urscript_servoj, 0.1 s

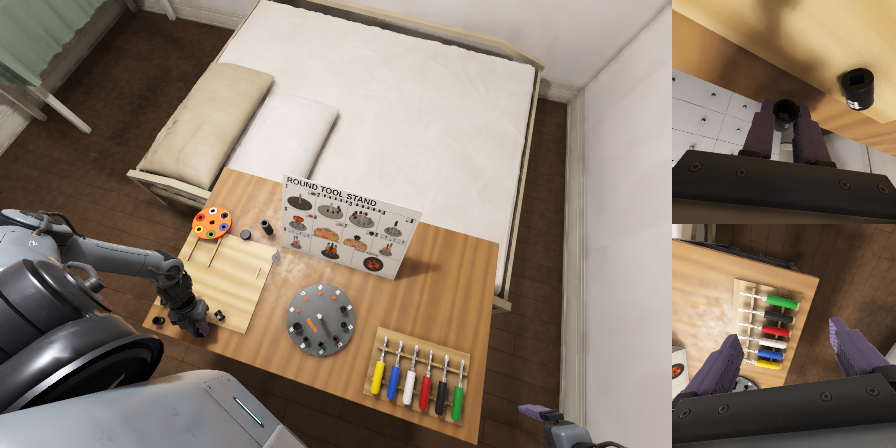R joints 78 82 -108 123 -65 -17 -8, 300 -400 318, 0 0 -100, -71 -71 0, 94. L joints -15 60 -61 77 -37 2 -53, -47 384 36, -38 -37 -85, 70 -71 0, 24. Torso joints 744. Base. Camera 204 34 1012, 29 22 -93, 61 -79 0
servoj([1.3691, 1.4390, -1.8831, 2.1506, -1.1422, -0.2933, -0.1330]) # right
rq_move(0) # right
servoj([-0.2688, 1.0438, -1.0632, 1.3488, -0.6439, 0.0357, -0.9285]) # left
rq_move(190) # left
set_torso([0.744])
set_base([0.000, 0.000, 0.0000])

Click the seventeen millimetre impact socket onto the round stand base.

servoj([-0.3043, 1.1184, -1.0518, 1.5445, -0.5739, -0.1233, -0.9013]) # left
rq_move(255) # left
